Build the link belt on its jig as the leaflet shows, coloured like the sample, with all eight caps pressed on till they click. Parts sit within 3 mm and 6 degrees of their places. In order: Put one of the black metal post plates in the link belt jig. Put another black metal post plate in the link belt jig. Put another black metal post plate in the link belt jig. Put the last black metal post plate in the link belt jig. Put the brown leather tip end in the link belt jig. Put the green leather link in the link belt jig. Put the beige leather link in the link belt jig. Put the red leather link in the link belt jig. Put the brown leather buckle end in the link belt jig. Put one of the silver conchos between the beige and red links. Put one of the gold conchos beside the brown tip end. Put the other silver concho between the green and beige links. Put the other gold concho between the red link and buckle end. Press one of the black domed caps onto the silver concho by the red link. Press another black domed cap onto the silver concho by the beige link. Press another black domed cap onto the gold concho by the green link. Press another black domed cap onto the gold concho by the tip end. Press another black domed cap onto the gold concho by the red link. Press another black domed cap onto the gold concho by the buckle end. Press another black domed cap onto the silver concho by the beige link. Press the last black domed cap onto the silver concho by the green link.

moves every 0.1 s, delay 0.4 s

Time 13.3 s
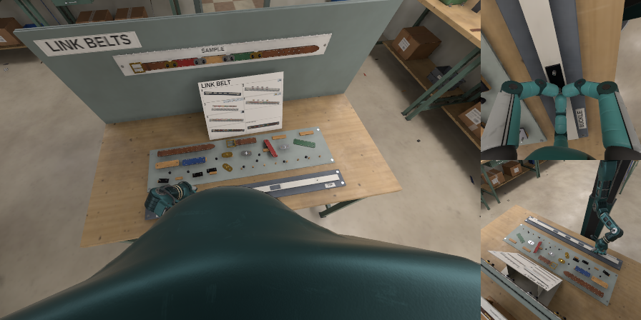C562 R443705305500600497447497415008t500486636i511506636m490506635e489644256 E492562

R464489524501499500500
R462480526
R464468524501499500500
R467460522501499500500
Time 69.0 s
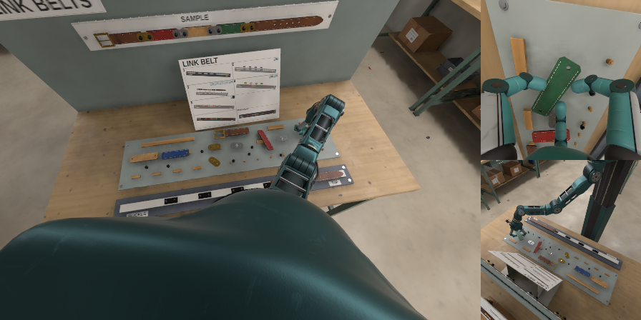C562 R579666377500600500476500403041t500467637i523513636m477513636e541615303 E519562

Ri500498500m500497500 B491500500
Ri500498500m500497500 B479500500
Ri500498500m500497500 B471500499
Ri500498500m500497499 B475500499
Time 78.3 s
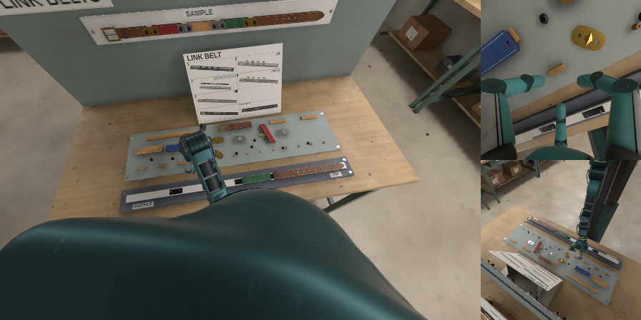C562 R457666338500600504567503426058t500463644i532519643m468519644e496641270 E519562

R447500517499487501500
R447500518499487501500
R447500518499486500500
R449501518500487501500
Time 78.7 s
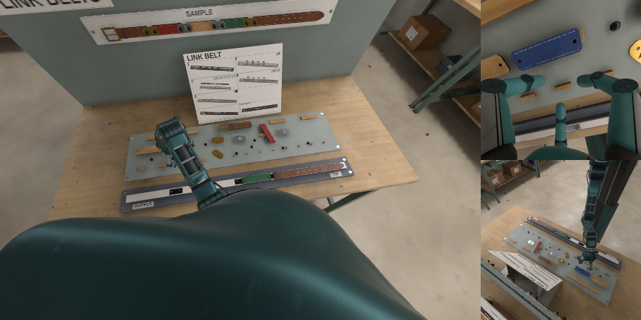C562 R434666345501600502580500440058t500463644i532519643m468519644e484634281 E519562

R456505515500489501500
R466510512500491501500
R479510508500494501500
R489507505501497501500
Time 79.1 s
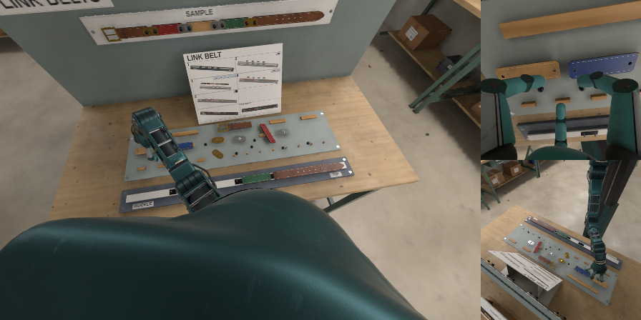C562 R412666352501600500590499456058t500463644i532519643m468519644e471622292 E519562

R496504503
hold
hold
hold
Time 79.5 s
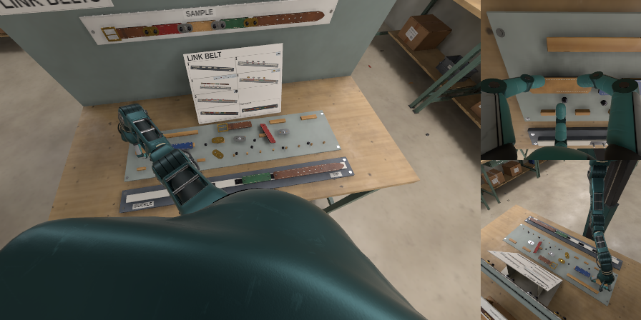C562 R400670355501600499594499467058t500463644i532519643m467519644e460607300 E519562

hold
R501505502
R502509502
R502510502500501501500
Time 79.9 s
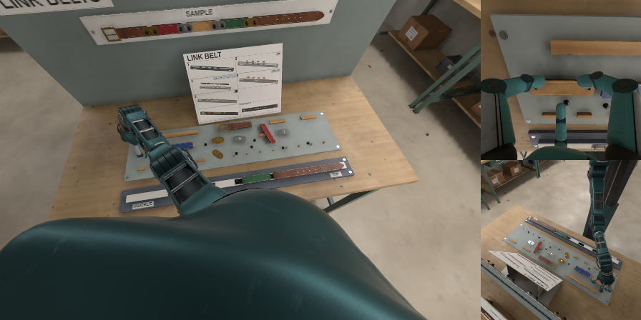C562 R399670356501600500594499467058t500463644i532519643m467519644e459606301 E519562

R501510501t500501497i499499497m502499497
R501508500500500500500t500502499i497498499m503498499
R500505500t500501499i499499498m501499498
Rt500501500i498499499m502499499
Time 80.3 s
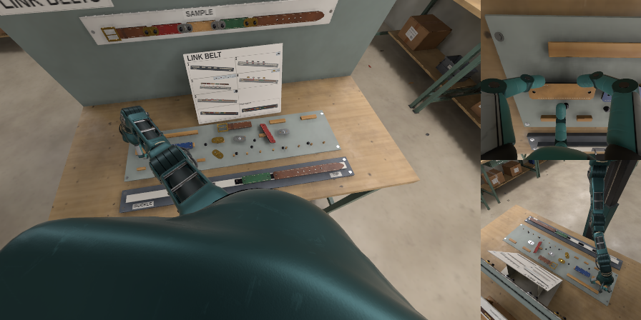C562 R399673357500600500594500467058t500463644i532519643m467519644e459605302 E519562

Rt500503499i495497498m505497498
Rt500500501i500500499m500500499
Rt500502499i497498498m503498498
Rt500502499i497498498m503498498
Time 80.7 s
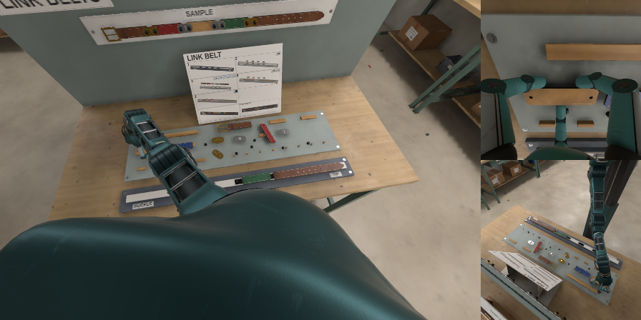C562 R399676357500600500594500467053t500465642i530517642m470517642e459604302 E519562

Rt500503498i496498498m504498498
Rt500503498i497498498m504498498
Rm504498497
hold
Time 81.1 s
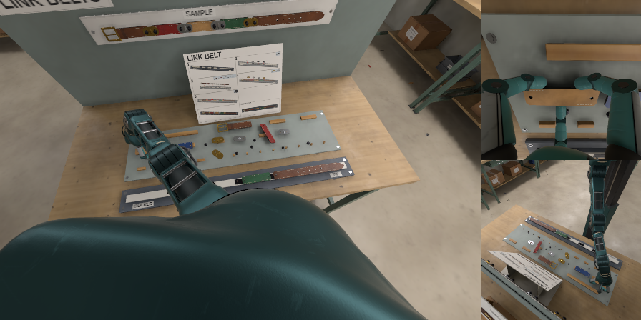C562 R399676357500600500594500467049t500466642i528516640m471517640e459604302 E519562

hold
hold
R500499500
R500496500m504498499
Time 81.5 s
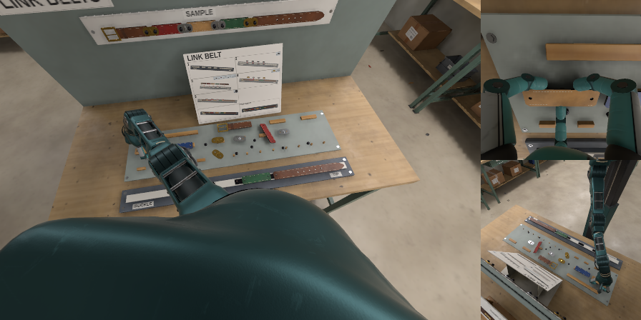C562 R399676357500600500594500467047t500468640i526515638m472516639e459604302 E519562

R500493500
R500491500
R501488499
R506483498
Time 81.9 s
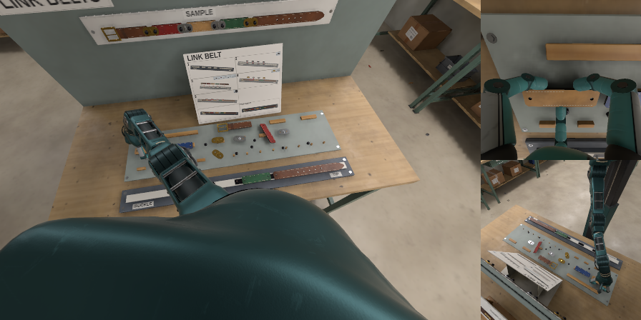C562 R399675357500600500594500467047t500468640i526515638m472516639e459604302 E519562

R513481495
R527485490
R540492484
R550498480
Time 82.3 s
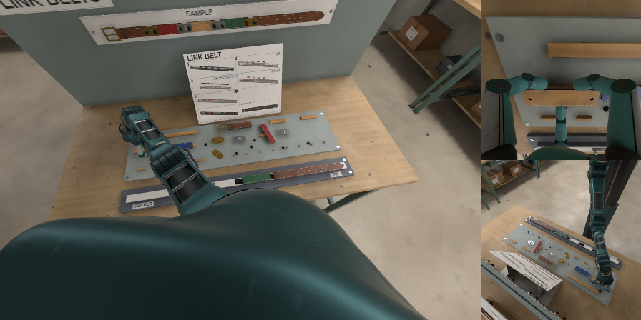C562 R399671356500600500594500467047t500468640i526515638m472516639e459605301 E519562

R552500480
R553501480
R552500479499499500500
R553501479
